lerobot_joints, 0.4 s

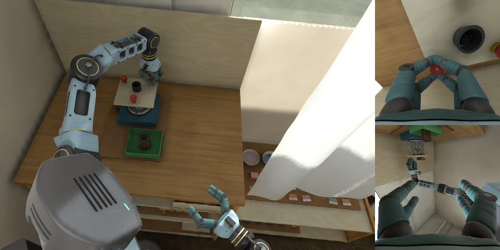R joints 47 46 -75 104 -25 48 -12, 357 39 220, -25 97 0, -97 -25 0, 80, tips 19 -48 131, 19 48 131, -19 48 131, -19 -48 131. L joints -55 114 31 55 116 -77 -72, 459 615 199, 0 0 -100, -63 77 0, 0, tips 20 -2 126, 19 -8 130, -19 -5 130, -19 5 130. Torso joints 784. Base. Camera 137 -150 1052, 33 46 -82, 86 -51 5
{"right_j1.pos": 46.6, "right_j2.pos": 45.9, "right_j3.pos": -74.5, "right_j4.pos": 104.4, "right_j5.pos": -24.8, "right_j6.pos": 48.3, "right_j7.pos": -11.8, "right_grip.pos": 72, "right_thumb_x.pos": 18.6, "right_thumb_y.pos": -47.9, "right_thumb_z.pos": 130.7, "right_index_x.pos": 18.6, "right_index_y.pos": 48.3, "right_index_z.pos": 131.2, "right_middle_x.pos": -18.6, "right_middle_y.pos": 48.1, "right_middle_z.pos": 130.9, "right_ring_x.pos": -18.6, "right_ring_y.pos": -48.2, "right_ring_z.pos": 131.2, "left_j1.pos": -54.7, "left_j2.pos": 113.9, "left_j3.pos": 31.4, "left_j4.pos": 55.1, "left_j5.pos": 116.3, "left_j6.pos": -77.5, "left_j7.pos": -71.8, "left_grip.pos": 0, "left_thumb_x.pos": 20.1, "left_thumb_y.pos": -2.0, "left_thumb_z.pos": 126.5, "left_index_x.pos": 18.6, "left_index_y.pos": -7.9, "left_index_z.pos": 129.7, "left_middle_x.pos": -18.6, "left_middle_y.pos": -4.9, "left_middle_z.pos": 129.7, "left_ring_x.pos": -18.6, "left_ring_y.pos": 5.3, "left_ring_z.pos": 129.9, "t1.pos": 784.3, "forward.pos": 0.0, "left.pos": 0.0, "turn_left.pos": 0.0}

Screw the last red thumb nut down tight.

{"right_j1.pos": 46.5, "right_j2.pos": 46.0, "right_j3.pos": -74.5, "right_j4.pos": 104.5, "right_j5.pos": -24.7, "right_j6.pos": 48.3, "right_j7.pos": -11.9, "right_grip.pos": 72, "right_thumb_x.pos": 18.6, "right_thumb_y.pos": -48.3, "right_thumb_z.pos": 130.6, "right_index_x.pos": 18.6, "right_index_y.pos": 48.6, "right_index_z.pos": 131.1, "right_middle_x.pos": -18.6, "right_middle_y.pos": 48.4, "right_middle_z.pos": 130.9, "right_ring_x.pos": -18.6, "right_ring_y.pos": -48.8, "right_ring_z.pos": 131.1, "left_j1.pos": -57.1, "left_j2.pos": 112.8, "left_j3.pos": 36.4, "left_j4.pos": 54.9, "left_j5.pos": 113.4, "left_j6.pos": -78.9, "left_j7.pos": -134.7, "left_grip.pos": 0, "left_thumb_x.pos": 18.9, "left_thumb_y.pos": -17.2, "left_thumb_z.pos": 116.9, "left_index_x.pos": 18.6, "left_index_y.pos": 22.9, "left_index_z.pos": 107.2, "left_middle_x.pos": -18.6, "left_middle_y.pos": 27.2, "left_middle_z.pos": 104.9, "left_ring_x.pos": -18.6, "left_ring_y.pos": -27.1, "left_ring_z.pos": 105.5, "t1.pos": 784.3, "forward.pos": 0.0, "left.pos": -0.1, "turn_left.pos": 0.0}
